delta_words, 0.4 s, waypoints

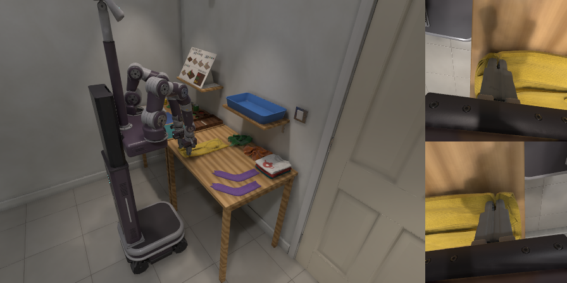R -148 902 1388, -7 99 12, -84 1 -54, 3. L -212 903 1476, 7 99 -12, 84 1 54, 2. Base. Camera 951, 1 50 86, 100 -2 0

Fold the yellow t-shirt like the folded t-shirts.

R up 43 away 1 tipaway 0 close 3 L up 43 open 1 B500500500
